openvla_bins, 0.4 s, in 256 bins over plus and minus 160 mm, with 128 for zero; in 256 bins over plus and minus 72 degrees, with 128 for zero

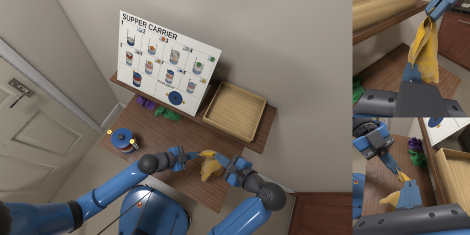R 168 155 672, -44 -30 85, 43 -90 -9, 2. L 84 165 760, 84 -4 55, 17 97 -19, 2. Base. Camera 1037, 2 -40 -92

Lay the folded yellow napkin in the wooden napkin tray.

131 128 127 133 124 127 5 124 120 118 137 118 143 8 128 128 128
